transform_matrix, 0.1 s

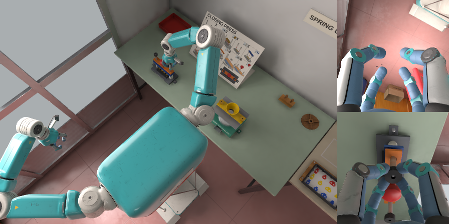R 410 -463 149, 3 1 -100, 66 75 3, 19, tips 0 -16 123, 17 0 122, 0 16 123, -15 0 122. L 415 269 275, 0 0 -100, -34 -94 0, 32, tips 0 23 123, 23 0 123, 0 -22 123, -23 0 123. Base. Camera -193 41 1258, 32 -23 -92, -69 -72 -6
right matrix: -0.753 0.658 0.032 0.410 0.658 0.753 0.009 -0.463 -0.018 0.028 -0.999 0.149; gripper: 0.019; thumb: 0.000 -0.016 0.123; index: 0.017 0.000 0.122; middle: 0.000 0.016 0.123; ring: -0.015 0.000 0.122
left matrix: 0.941 -0.337 0.003 0.415 -0.337 -0.941 0.002 0.269 0.002 -0.003 -1.000 0.275; gripper: 0.032; thumb: 0.000 0.023 0.123; index: 0.023 0.000 0.123; middle: 0.000 -0.022 0.123; ring: -0.023 0.000 0.123
base: 0.000 0.000 0.000

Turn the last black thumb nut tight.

right matrix: -0.388 0.921 0.032 0.412 0.922 0.388 -0.006 -0.462 -0.018 0.027 -0.999 0.150; gripper: 0.004; thumb: 0.000 0.001 0.113; index: -0.006 0.000 0.108; middle: 0.000 -0.008 0.108; ring: 0.009 0.000 0.107
left matrix: 0.941 -0.338 0.002 0.415 -0.338 -0.941 0.002 0.269 0.001 -0.003 -1.000 0.275; gripper: 0.031; thumb: 0.000 0.023 0.124; ring: -0.022 0.000 0.123
